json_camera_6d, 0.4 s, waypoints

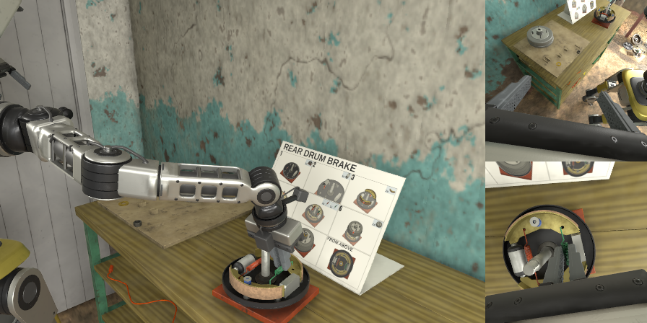R 85 217 954, 22 81 54, 76 20 -62, 10. L -723 -224 1395, 76 66 2, -33 40 -85, 110. Base. Camera 631, -2 -94 -34
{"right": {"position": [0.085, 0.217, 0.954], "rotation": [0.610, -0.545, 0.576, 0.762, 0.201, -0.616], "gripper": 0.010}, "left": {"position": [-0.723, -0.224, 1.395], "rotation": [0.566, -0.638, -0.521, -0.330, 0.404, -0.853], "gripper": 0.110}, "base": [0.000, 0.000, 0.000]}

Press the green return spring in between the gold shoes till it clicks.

{"right": {"position": [0.086, 0.230, 0.959], "rotation": [0.619, -0.538, 0.572, 0.756, 0.209, -0.621], "gripper": 0.000}, "left": {"position": [-0.723, -0.224, 1.394], "rotation": [0.566, -0.639, -0.521, -0.330, 0.404, -0.853], "gripper": 0.110}, "base": [0.000, 0.000, 0.000]}
